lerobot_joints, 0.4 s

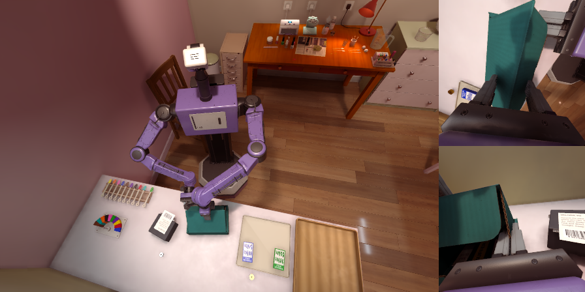R joints 52 46 85 107 -61 81 87, 576 -151 886, 99 1 -13, 1 -100 0, 6. L joints 90 5 83 65 58 96 -59, 581 -30 947, 12 0 -99, -99 1 -12, 60. Torso joints 777. Base. Camera 830 133 2028, -52 -7 -85, 2 100 -10
{"right_j1.pos": 51.8, "right_j2.pos": 45.6, "right_j3.pos": 84.5, "right_j4.pos": 107.2, "right_j5.pos": -60.9, "right_j6.pos": 80.7, "right_j7.pos": 87.3, "right_grip.pos": 7, "left_j1.pos": 89.8, "left_j2.pos": 5.0, "left_j3.pos": 83.5, "left_j4.pos": 64.6, "left_j5.pos": 57.6, "left_j6.pos": 96.4, "left_j7.pos": -59.4, "left_grip.pos": 64, "t1.pos": 776.5, "forward.pos": 0.0, "left.pos": 0.0, "turn_left.pos": 0.0}

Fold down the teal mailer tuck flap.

{"right_j1.pos": 51.8, "right_j2.pos": 45.7, "right_j3.pos": 84.5, "right_j4.pos": 107.3, "right_j5.pos": -61.1, "right_j6.pos": 80.5, "right_j7.pos": 87.5, "right_grip.pos": 7, "left_j1.pos": 89.7, "left_j2.pos": 5.2, "left_j3.pos": 83.5, "left_j4.pos": 64.8, "left_j5.pos": 57.3, "left_j6.pos": 95.9, "left_j7.pos": -59.2, "left_grip.pos": 60, "t1.pos": 776.5, "forward.pos": 0.0, "left.pos": 0.0, "turn_left.pos": 0.0}
